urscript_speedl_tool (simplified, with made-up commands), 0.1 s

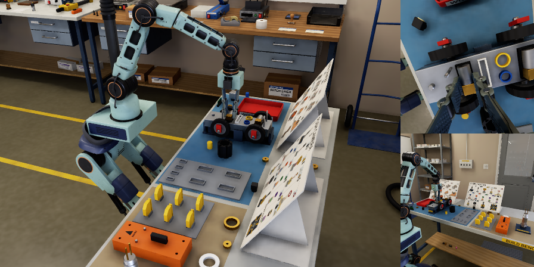R 107 742 1406, 0 100 0, 93 0 -37, 24. Base. Camera 848, -1 51 86, 100 3 0

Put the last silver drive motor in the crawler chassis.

speedl(in_tool([0.000, 0.000, 0.011, 0.00, 0.00, 0.00]), a=5)
rq_move(182)
set_base([0.000, 0.000, 0.00])
